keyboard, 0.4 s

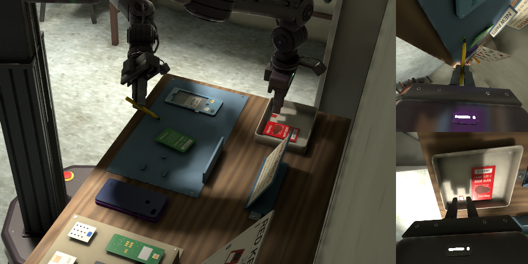R 246 919 1194, 0 100 0, -35 0 -94, 20. L -113 907 1171, 3 37 -93, 64 -72 -27, 8. Base. Camera 1741, 3 65 76, 100 -4 0

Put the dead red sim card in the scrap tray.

R> a68 r21 s2 L> a25 w7 q3 x8
